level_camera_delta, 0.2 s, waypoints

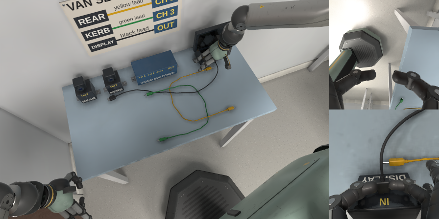R 214 784 604, -9 97 23, -94 -1 -35, 15, tips 0 -19 128, 23 77 145, 0 14 130, -23 78 145. L -297 725 14, 24 97 7, -32 1 95, 24, tips 0 22 129, 23 -100 131, 0 -20 130, -23 -100 131. Base. Camera 824, -2 91 41, 100 3 0

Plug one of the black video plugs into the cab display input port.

R499500501500500500485t500504498i500500500m500492496r500500500 L500500501500500500501t500500499i500497497m500499500r500497497 B500500500
